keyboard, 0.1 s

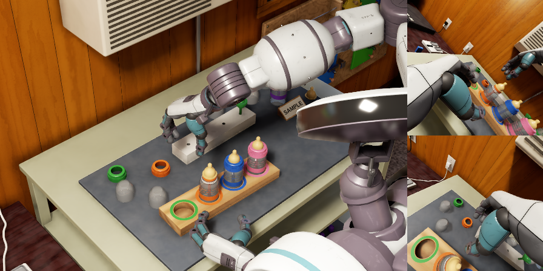R -38 1087 1226, 0 100 -1, -79 1 62, 71, tips 21 11 153, 30 103 155, 5 103 155. L 58 1176 1041, 4 22 97, 100 -1 -3, 69, tips 21 -13 153, 29 -102 155, 6 -102 155. Base. Camera 1269, 1 66 76, 100 -1 0

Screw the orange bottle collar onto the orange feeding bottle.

R> a13 f14 w13
